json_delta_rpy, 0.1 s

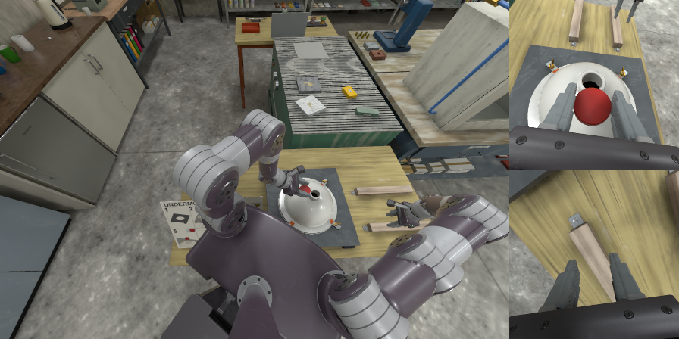R 519 -389 127, 0 1 -100, 95 32 0, 42. L 373 16 245, 42 -69 -59, -85 -53 0, 48. Base. Head 34 60. Camera -2 36 946, 41 28 -87, 56 -83 0

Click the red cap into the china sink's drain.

{"left": {"position": {"x": 2.0, "y": -3.7, "z": -0.5}, "grip": 0.40}}
